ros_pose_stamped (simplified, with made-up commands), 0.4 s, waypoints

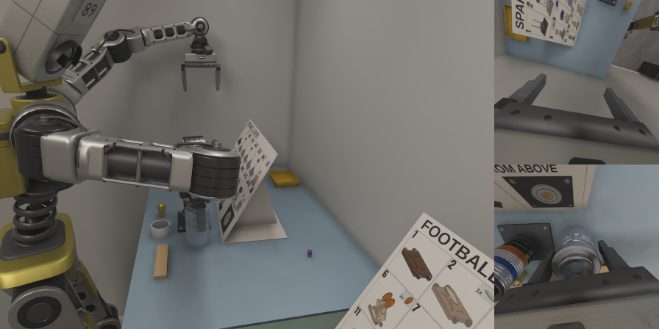R 358 -118 936, 0 0 -100, -13 -99 0, 79. L 547 281 1241, 0 0 -100, -96 27 0, 110. Base. Camera 87 -863 1397, 47 81 -35, 87 -50 1
right_pose: {position: {x: 0.3577, y: -0.1178, z: 0.9361}, orientation: {x: 0.998, y: -0.067, z: -0.002, w: 0.001}}
right_gripper: {position: 0.0787}
left_pose: {position: {x: 0.5467, y: 0.2814, z: 1.2408}, orientation: {x: 0.603, y: -0.798, z: 0.000, w: 0.003}}
left_gripper: {position: 0.1100}
base: {forward: 0.0000, left: 0.0000, turn_left: 0.000}

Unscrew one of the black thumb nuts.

right_pose: {position: {x: 0.3577, y: -0.1177, z: 0.9412}, orientation: {x: 0.998, y: -0.064, z: -0.002, w: 0.000}}
left_pose: {position: {x: 0.5468, y: 0.2815, z: 1.2409}, orientation: {x: 0.603, y: -0.798, z: 0.000, w: 0.003}}
